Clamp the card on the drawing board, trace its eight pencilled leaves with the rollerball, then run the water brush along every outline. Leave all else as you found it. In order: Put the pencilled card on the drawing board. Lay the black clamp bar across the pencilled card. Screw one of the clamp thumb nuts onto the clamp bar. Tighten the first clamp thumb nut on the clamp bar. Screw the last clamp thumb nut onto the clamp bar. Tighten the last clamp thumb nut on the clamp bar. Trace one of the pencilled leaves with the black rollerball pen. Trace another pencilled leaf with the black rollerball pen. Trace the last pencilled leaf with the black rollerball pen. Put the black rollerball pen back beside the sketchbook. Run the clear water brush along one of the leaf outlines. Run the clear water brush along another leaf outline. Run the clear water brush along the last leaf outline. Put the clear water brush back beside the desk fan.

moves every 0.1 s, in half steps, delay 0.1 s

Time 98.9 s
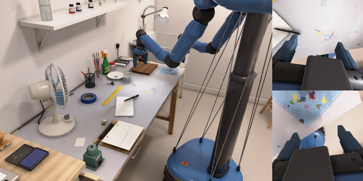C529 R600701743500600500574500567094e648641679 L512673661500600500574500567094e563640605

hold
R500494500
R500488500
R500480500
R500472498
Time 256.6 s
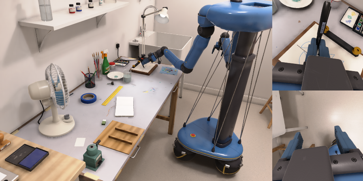C529 R705702814498590543594516471080e710693722 L517707752415552490488500599009e607687690

L510506510
L510506510
L510506510
L512506510
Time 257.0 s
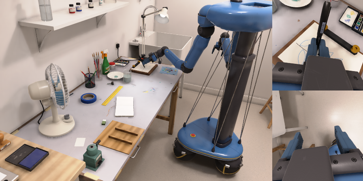C529 R705702814498590543594516471080e710693722 L518707753415552489488500599009e607687691

L512506508
L514506506
L516506506
L516506506
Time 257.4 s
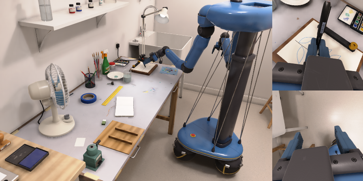C529 R705702814498590543594516471080e710693722 L520707755415552490488500599009e608687691

L514506504
L516506502
L516506500
L516506500
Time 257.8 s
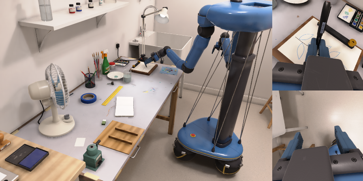C529 R705702814498590543594516471080e710693722 L523707755415552490488500599009e609687691

L516506498
L516506498
L514506498
L514506496
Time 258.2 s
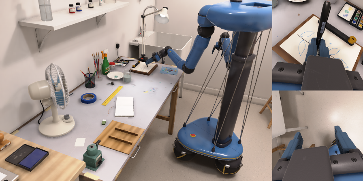C529 R705702814498590543594516471080e710693722 L526707755415552490488500599009e610688690

L516506496
L516506496
L514506496
L514506496
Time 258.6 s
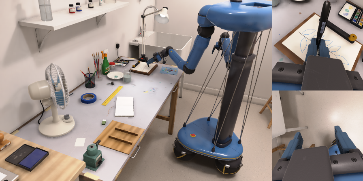C529 R705702814498590543594516471080e710693722 L528707755415552490488499599009e611688689

L510500496
L502496496
L486492496
L472492495
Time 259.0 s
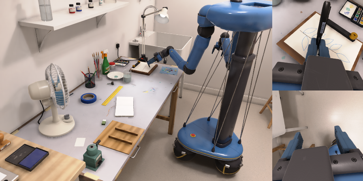C529 R705702814498590543594516471080e710693722 L529706754416553490488500599009e612689688

L458496491
L452498491
L456500493
L466502493
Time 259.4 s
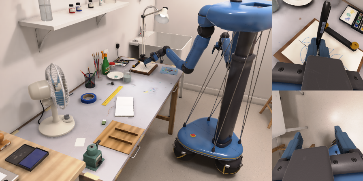C529 R705702814498590543594516471080e710693722 L520706752416553490488500599009e608688689

L482504497
L494504498
L500506500
L502506500
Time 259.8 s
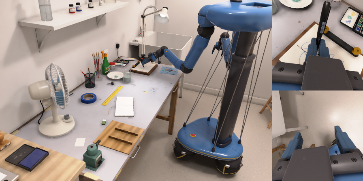C529 R705702814498590543594516471080e710693722 L516707752416553490488500599009e607687690

L506504498
L510506496
L512506494
L514506494
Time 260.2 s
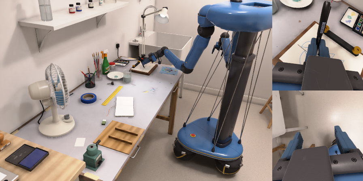C529 R705702814498590543594516471080e710693722 L517707751415552490488499599009e607688689

L516506494
L516506496
L514506496
L514506498
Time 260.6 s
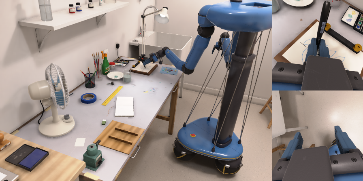C529 R705702814498590543594516471080e710693722 L520707750415552490488499599009e609688688

L516506500
L516506500
L516506502
L516506504
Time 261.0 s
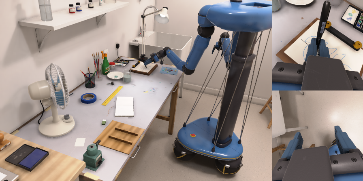C529 R705702814498590543594516471080e710693722 L523707750415552490488500599009e610689687

L516506504
L516506506
L514506506
L514506506
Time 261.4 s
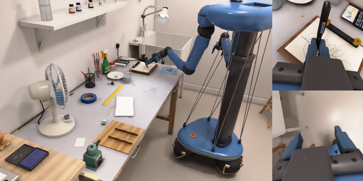C529 R705702814498590543594516471080e710693722 L525707751415552490488500599009e610689687

L514506508
L512506508
L512506508
L512506510
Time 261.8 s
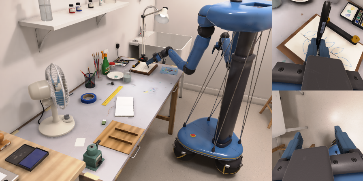C529 R705702814498590543594516471080e710693722 L527707753415552489488500599009e611689688

L512506510
L512504508
L508500506
L502496502
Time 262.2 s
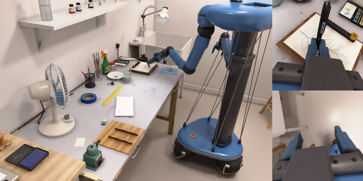C529 R705702814498590543594516471080e710693722 L530707754415552490488500599009e611689688

L490492494
L477492483
L465496475
L457498469
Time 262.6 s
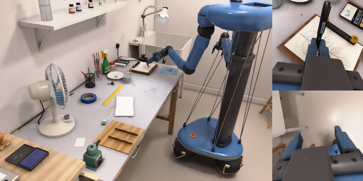C529 R705702814498590543594516471080e710693722 L526706752416553490488500599009e611689688

L453500467
L455500469
L463500473
L473500481
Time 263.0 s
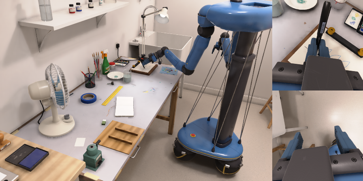C529 R705702814498590543594516471080e710693722 L516706745416553490488500599009e608689685

L486500488
hold
hold
hold
L500504500
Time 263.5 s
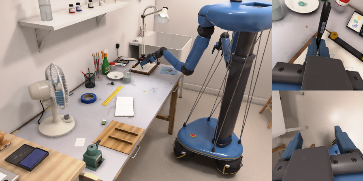C529 R705702814498590543594516471080e710693722 L514706743416553490488500599009e608689684

L500506500
L500506498
L502506500
L504504504
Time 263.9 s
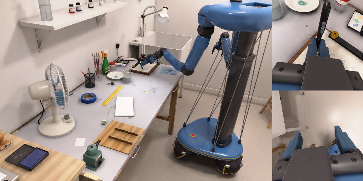C529 R705702814498590543594516471080e710693722 L514707743416553490488500599009e608689684

L508506506
L510506508
L510506510
L512506510
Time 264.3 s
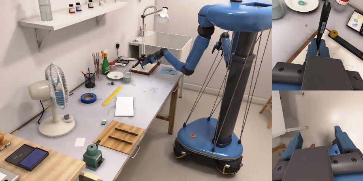C529 R705702814498590543594516471080e709693722 L515707744415552489488500599009e608689684

L512506510
L512506508
L512506508
L514506506
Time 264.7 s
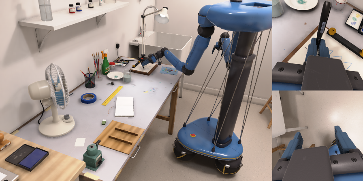C529 R705702814498590543594516471080e710693722 L517707746415552489488500599009e609689685

L516506504
L516506502
L516506502
L516506500
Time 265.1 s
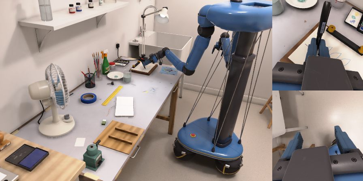C529 R705702814498590543594516471080e710693722 L520707746415552490488500599009e610689685

L516506500
L516506498
L514506496
L514506496
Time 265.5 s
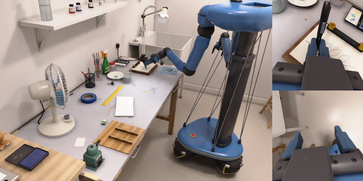C529 R705702814498590543594516471080e710693722 L522707746415552490488500599009e611690684

L514506496
L514506496
L514506496
L514506494
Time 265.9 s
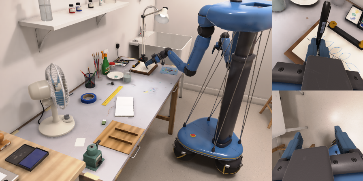C529 R705702814498590543594516471080e710693722 L525707746415552490488499599009e612690683

L514506494
L510500496
L502496498
L488492498
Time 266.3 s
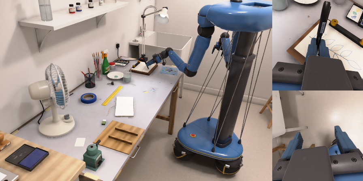C529 R705702814498590543594516471080e710693722 L527707745416553490488500599009e613691681

L472492497
L458496493
L452500493
L458500495
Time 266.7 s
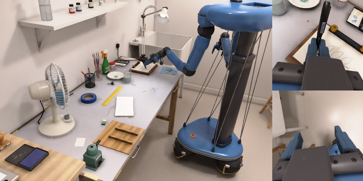C529 R705702814498590543594516471080e710693722 L520706744416553490488500599009e611690683

L468502495
L482502497
L494504500
L500506500
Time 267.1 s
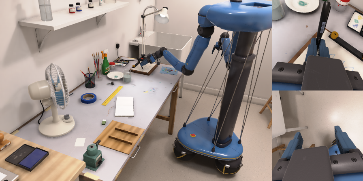C529 R705702814498590543594516471080e710693722 L514706743416553490488500599009e608689684

L502506500
L506504498
L510506496
L512506494
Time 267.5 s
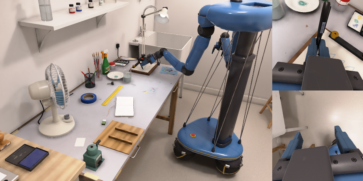C529 R705702814498590543594516471080e710693722 L514707743415552490488500599009e608689684

L514506494
L514506494
L514506494
L514506494
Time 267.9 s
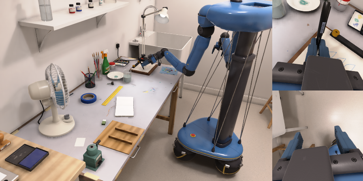C529 R705702814498590543594516471080e710693722 L516707742415552490488499599009e609690682

L514506496
L516506498
L516506500
L516506502
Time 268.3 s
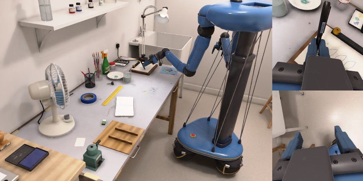C529 R705702814498590543594516471080e710693722 L519707742415552490488500599009e611690681

L516506502
L516506504
L514506504
L514506506
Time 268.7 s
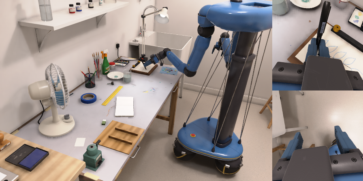C529 R705702814498590543594516471080e710693722 L521707742415552490488500599009e612691681

L514506506
L514506508
L512506508
L512506508
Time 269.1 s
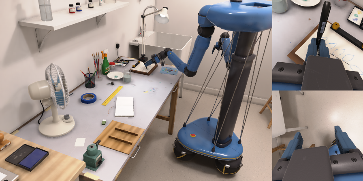C529 R705702814498590543594516471080e710693722 L524707743415552490488500599009e612691681

L512506508
L512506508
L512506508
L510500506
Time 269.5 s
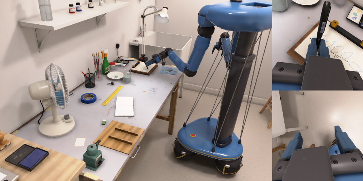C529 R705702814498590543594516471080e710693722 L526707745415552489488500599009e613691681

L506496504
hold
L500496500
hold
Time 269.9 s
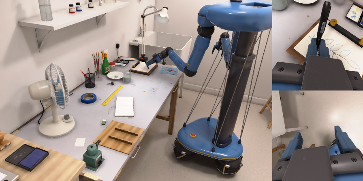C529 R705702814498590543594516471080e710693722 L527706745416553490488500599009e613691682

hold
L492498502500510500500
L486496506500518500500
L484494506500520500500
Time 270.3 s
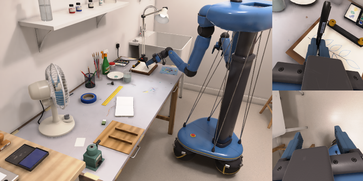C529 R705702814498590543594516471080e710693722 L526706746415553494493500600009e613691681

L484496508500522500500
L482496509500524500500
L480496511500528500500
L478498511500530500500
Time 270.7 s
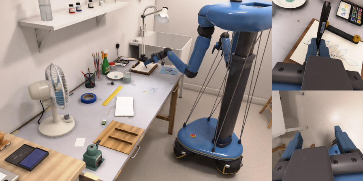C529 R705702814498590543594516471080e710693722 L522705748416553508510500599009e613691678

L478498511500532500500
L478498513500534500500
L476498513502534500500
L476500513502534500500
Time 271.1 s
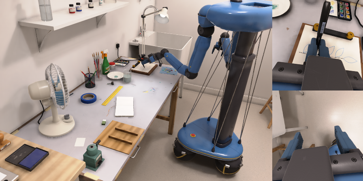C529 R705702814498590543594516471080e710693722 L517705750421553529535500594009e613692674

L478500513500534500500
L478500511500534500500
L480502511500532500500
L482502511500530500500
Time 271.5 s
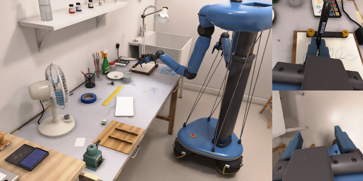C529 R705702814498590543594516471080e710693722 L512705753431553549557500582009e611692673

L484502508500528500500
L486502506500526500500
L486502508500524500500
L488502506500522500500
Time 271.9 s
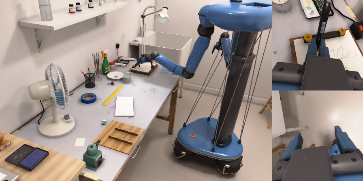C529 R705702814498590543594516471080e710693722 L508706755442553562573500568009e607691673

L490502504500518500500
L494500502500510500500
L498500502
hold
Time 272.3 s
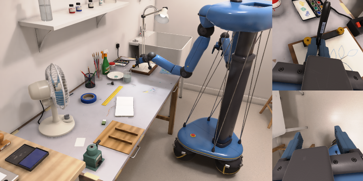C529 R705702814498590543594516471080e710693722 L506706756449553568580500560009e603690674

hold
L500502500
L500506500
L500508500
L502506500
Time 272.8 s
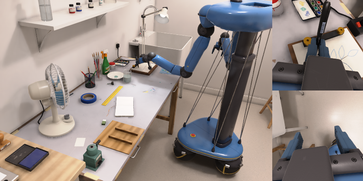C529 R705702814498590543594516471080e710693722 L506707756449553568580500560009e603690674

L502506496
L502506490
L504506486498500498500
L504506486
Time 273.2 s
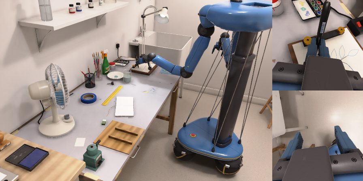C529 R705702814498590543594516471080e710693722 L506707756449552568580500560009e603690674

L502506486
L502506486
L504506486
L506506486
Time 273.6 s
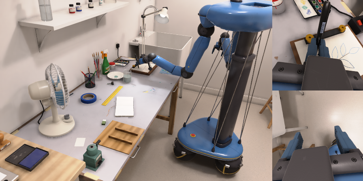C529 R705702814498590543594516471080e710693722 L507707753449553568580500560009e604691673

L506506486
L506506486
L506506486
L508506486
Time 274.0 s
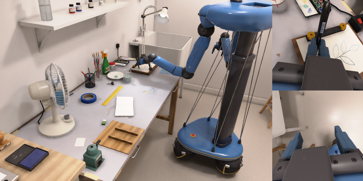C529 R705702814498590543594516471080e710693722 L508707751449553568580500560009e606691672

L510506486
L510506488
L510506490
L512506490
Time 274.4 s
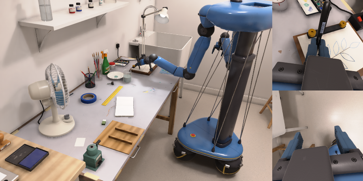C529 R705702814498590543594516471080e710693722 L509707748449553568580500560009e608692670

L514506492
L514506494
L512506494
L512506494
